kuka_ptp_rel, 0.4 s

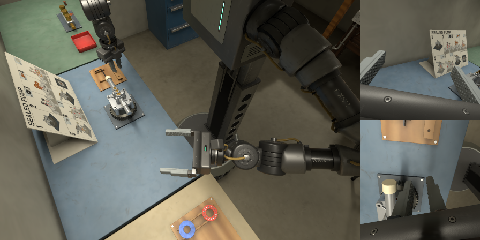R joints 97 29 -117 116 -66 -4 62, 451 -211 154, 0 0 -100, -92 -38 0, 22. L joints -30 76 -7 133 18 -3 -127, 457 332 304, 84 -54 -7, -55 -84 -5, 110. Torso joints 870. Base. Camera 553 571 868, -26 -47 -84, -88 48 1

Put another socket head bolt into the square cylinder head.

R: PTP_REL {A1 -1.19, A2 10.99, A3 -4.73, A4 -1.53, A5 3.49, A6 -2.39, A7 -43.65}
L: PTP_REL {A1 -0.08, A2 0.07, A3 0.07, A4 -0.15, A5 0.06, A6 0.17, A7 0.14}
